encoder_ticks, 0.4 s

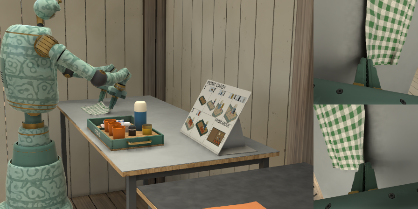R joints 60 18 -65 73 117 -124 1, 453 -90 41, -36 12 -92, 93 4 -36, 2. L joints 52 20 -49 75 118 -140 2, 455 149 40, -37 -12 -92, -93 6 37, 2. Torso joints 341. Base. Camera -322 -2605 556, 39 90 -19, 92 -39 0
2733,2248,1313,2877,3382,640,2062,2,2638,2281,1493,2905,3390,460,2074,2,341,0,0,2048

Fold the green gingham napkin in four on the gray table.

2736,2218,1321,2803,3368,642,2017,0,2639,2243,1525,2831,3359,444,2035,0,340,0,0,2048
